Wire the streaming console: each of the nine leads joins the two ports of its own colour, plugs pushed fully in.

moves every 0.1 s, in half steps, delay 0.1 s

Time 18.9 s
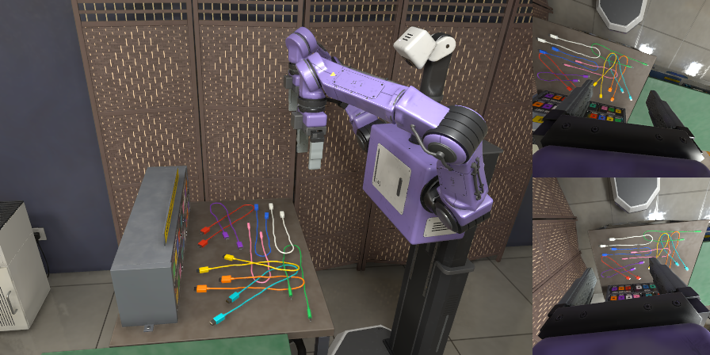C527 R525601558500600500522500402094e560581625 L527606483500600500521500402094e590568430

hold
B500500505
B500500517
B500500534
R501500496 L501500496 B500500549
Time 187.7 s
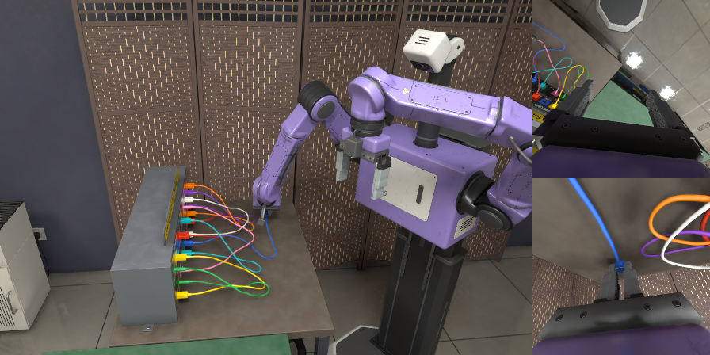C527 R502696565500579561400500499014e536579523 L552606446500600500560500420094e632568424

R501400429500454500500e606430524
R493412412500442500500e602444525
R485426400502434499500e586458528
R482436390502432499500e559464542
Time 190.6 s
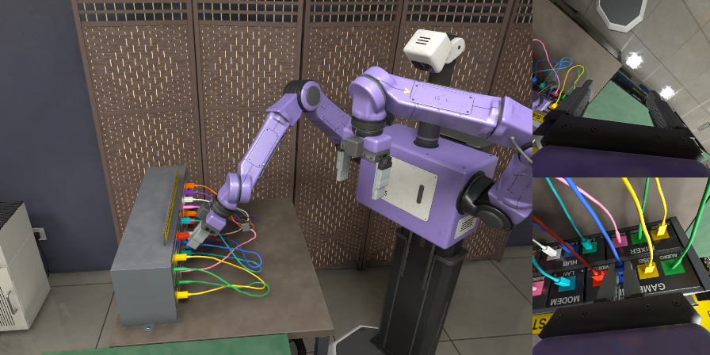C527 R449671479439579493512500401014e526579536 L553606446500600500560500420094e632568424

R486500496
R482500497
R480500498501500502500
R480500498499500504500
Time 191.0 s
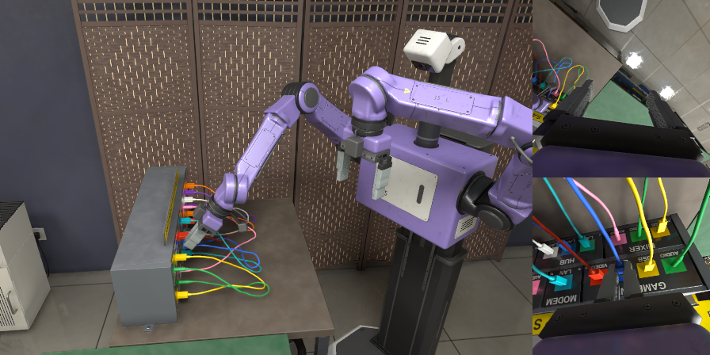C527 R446671478439579493512500401014e525580536 L553606446500600500560500420094e632568424

R478500496500500500500
R476502497500500494500
R472506496500500500500
R472510496499500509500
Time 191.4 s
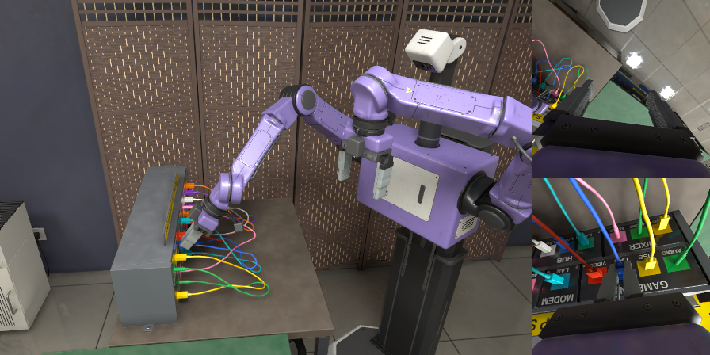C527 R444671478441580493511500401014e522583536 L554606446500600500560500420094e632568424

R470510497498500507500
R472510496501500496500
R474510496501500491500
R474510498
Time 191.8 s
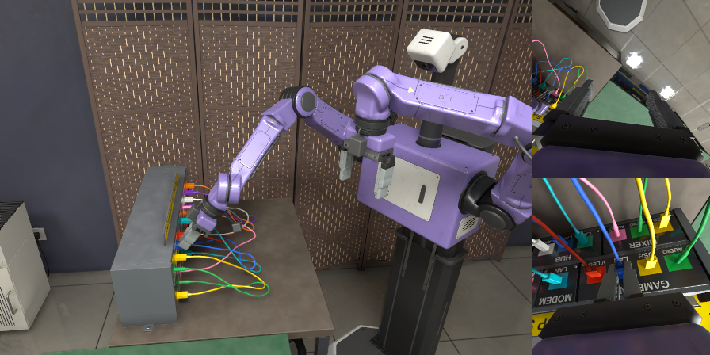C527 R443671478441580494511500401014e521584536 L554605446499600500560501420094e632568424

R474510498498500501500
hold
hold
R485504498498500507500
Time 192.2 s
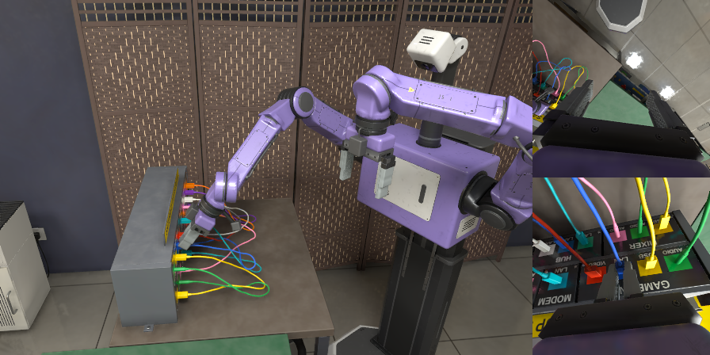C527 R443671478442582493512500401014e520585537 L554605446499600500560501420094e632568424

R494500500499500509500
R498500501499500509500
R500498500500500506510
R500498500499500504500
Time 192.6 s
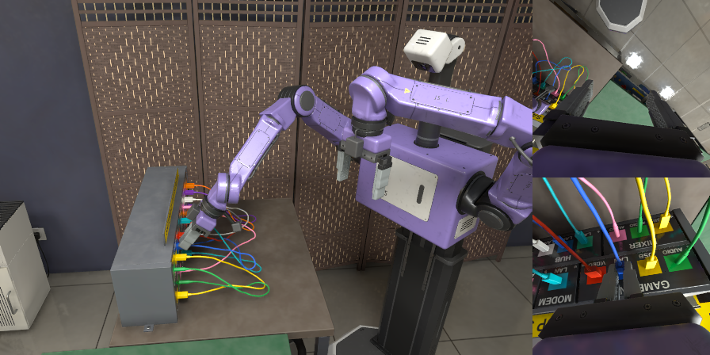C527 R443671478440580493512500401014e522583536 L553606446500600500560500420094e632568424

hold
hold
R504496501
R520480502e508482512
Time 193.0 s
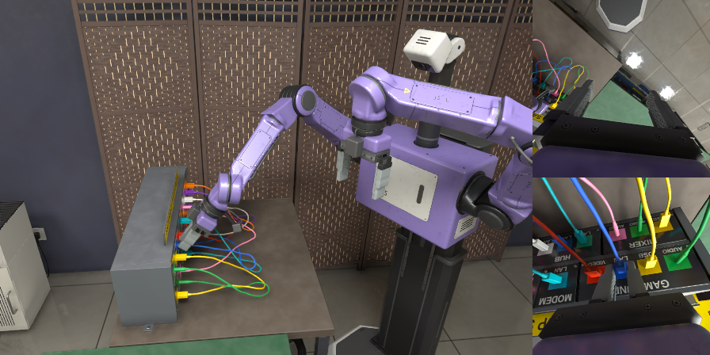C527 R443671478439579493512500401024e523583535 L553606446500600500560500420094e632568424

R539462505500500500526
R563450508
R583448512
R598452513
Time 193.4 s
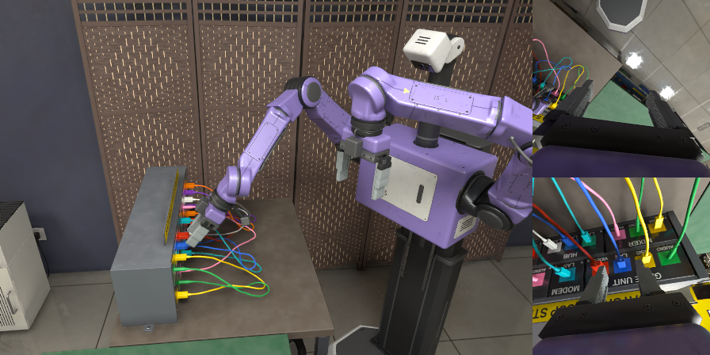C527 R450664479439579492512500401050e527577538 L553606446500600500560500420094e632568424

R603458514e568442523
R594468513e560454523
R574476510
R546486507
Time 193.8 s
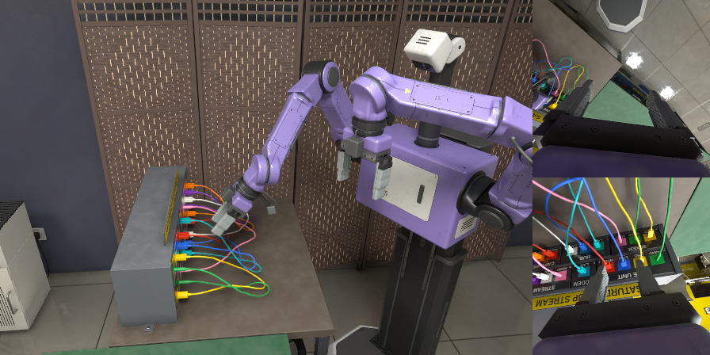C527 R468657481439579492512500401050e539566541 L553606446500600500560500420094e632568424

hold
hold
hold
hold
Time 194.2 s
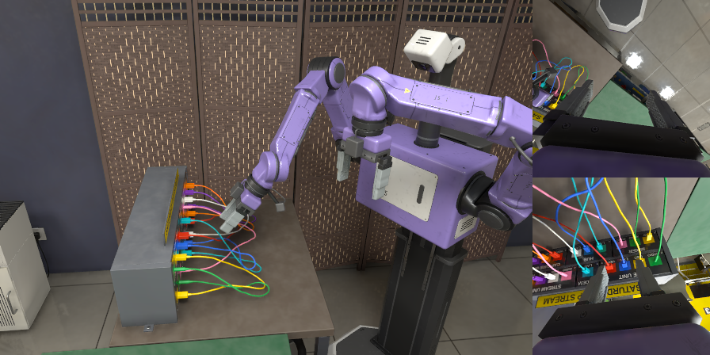C527 R472656481439579493512500401050e543564543 L553606446500600500560500420094e632568424

hold
hold
hold
hold
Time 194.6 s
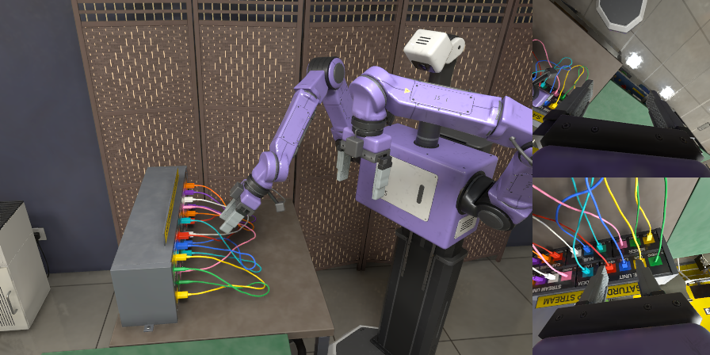C527 R472656481439579493512500401050e543564543 L553606446500600500560500420094e632568424

hold
hold
hold
hold
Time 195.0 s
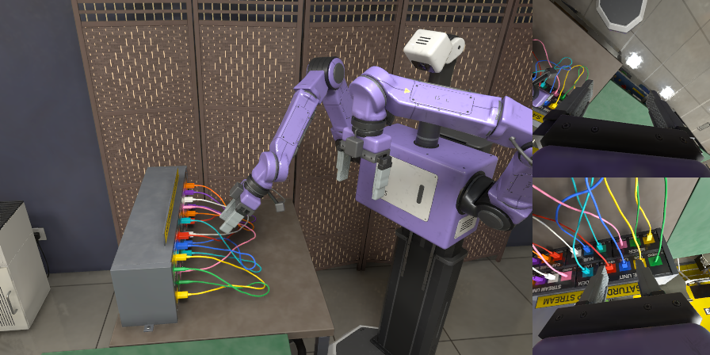C527 R471656481439579493512500401050e543564543 L553606446500600500560500420094e632568424

done
